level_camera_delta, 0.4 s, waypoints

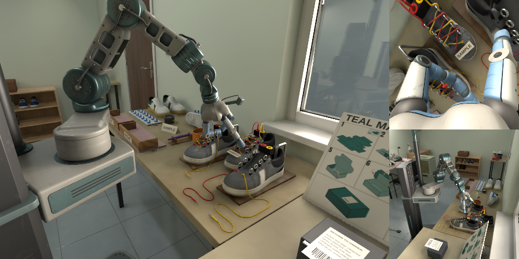R 105 324 799, 29 93 22, -78 36 -51, 0, tips 0 -8 127, 111 0 149, 0 8 127, -111 0 149. Base. Camera 456, 0 35 94, 100 0 0

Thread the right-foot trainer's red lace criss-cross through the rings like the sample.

R474460411493510529500t500505496i496500503m500492492r505500504 B500500500
